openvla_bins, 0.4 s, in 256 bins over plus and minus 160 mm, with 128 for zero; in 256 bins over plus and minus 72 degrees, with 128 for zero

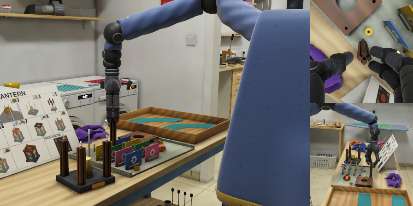R -180 57 1638, -1 98 19, 13 19 -97, 29, tips 0 -26 177, 15 25 178, -15 25 178. Camera 506, 2 -98 -19

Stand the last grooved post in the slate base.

128 131 129 128 128 128 48 128 128 128 128 128 128 128 128 128
